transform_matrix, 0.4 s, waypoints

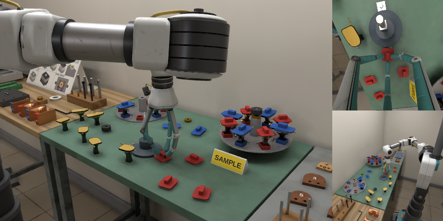R 437 -236 30, 0 0 -100, 83 -56 -1, 22, tips 0 -19 199, 14 9 200, -15 9 200. Base. Camera -133 -880 496, 63 69 -36, 73 -68 -3
matrix: 0.560 0.828 -0.005 0.437 0.828 -0.560 0.002 -0.236 -0.001 -0.005 -1.000 0.030; gripper: 0.022; thumb: 0.000 -0.019 0.199; index: 0.014 0.009 0.200; middle: -0.015 0.009 0.200
base: 0.000 0.000 0.000

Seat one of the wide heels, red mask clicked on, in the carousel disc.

matrix: 0.560 0.828 -0.004 0.438 0.828 -0.560 0.002 -0.235 0.000 -0.005 -1.000 0.021; gripper: 0.000; thumb: 0.000 -0.010 0.200; index: 0.006 0.004 0.200; middle: -0.006 0.003 0.200
